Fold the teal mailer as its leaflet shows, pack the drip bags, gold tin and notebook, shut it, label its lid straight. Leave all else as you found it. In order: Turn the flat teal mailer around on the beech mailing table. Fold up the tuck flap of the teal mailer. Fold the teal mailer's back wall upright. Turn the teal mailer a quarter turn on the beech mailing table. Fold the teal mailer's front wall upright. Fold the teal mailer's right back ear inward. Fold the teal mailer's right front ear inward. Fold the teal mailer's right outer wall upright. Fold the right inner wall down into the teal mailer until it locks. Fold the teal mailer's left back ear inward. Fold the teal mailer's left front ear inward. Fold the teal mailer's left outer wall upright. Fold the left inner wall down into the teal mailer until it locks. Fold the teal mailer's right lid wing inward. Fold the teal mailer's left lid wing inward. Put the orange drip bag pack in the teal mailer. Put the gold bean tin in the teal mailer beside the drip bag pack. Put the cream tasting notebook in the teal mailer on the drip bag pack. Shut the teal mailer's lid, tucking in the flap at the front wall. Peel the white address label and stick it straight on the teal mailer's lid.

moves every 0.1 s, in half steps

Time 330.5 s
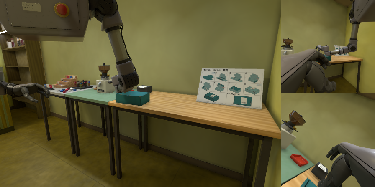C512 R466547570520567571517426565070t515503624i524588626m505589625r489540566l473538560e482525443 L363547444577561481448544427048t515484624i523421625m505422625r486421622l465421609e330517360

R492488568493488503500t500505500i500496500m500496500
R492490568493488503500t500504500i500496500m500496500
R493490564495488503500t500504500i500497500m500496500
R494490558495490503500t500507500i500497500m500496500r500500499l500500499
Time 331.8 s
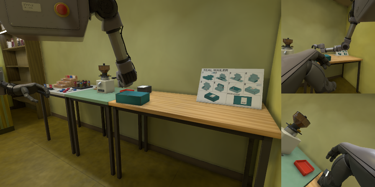C512 R464545589510572569510431571056t515511624i524583626m505582625r489540566l473538559e480522462 L363547444577561481447544427048t515484624i523421625m505422625r486421622l465421609e330517360

B528511475
B539516466
B549520457
B555522450
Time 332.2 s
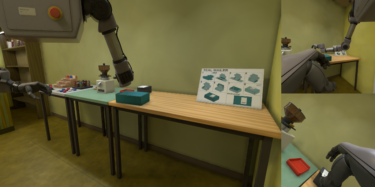C512 R470545595516572567517431570056t515511624i524583626m505582625r489540566l473538559e473522467 L356547460575561474441544432048t515484624i523421625m505422625r486421622l465421609e315517380

B559523447
B563524444
B562524444
B558523447
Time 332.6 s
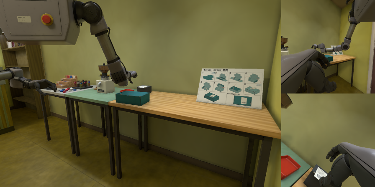C512 R481544605527572564528431566056t515511624i524583626m505582625r489540566l473538559e464522477 L346547490570561462431544443048t515484624i523421625m505422625r486421622l465421609e294517416

B552521453
B544518461
B534514469
B524510478
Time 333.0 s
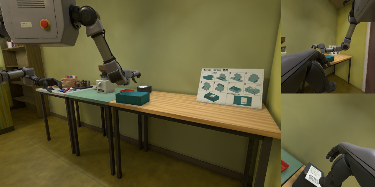C512 R490544610534572560536431563056t515511624i524583626m505582625r489540566l473538559e458522485 L343547512565561454424544452048t515484624i523421625m505422625r486421622l465421609e282517446

B511505489
hold
hold
hold
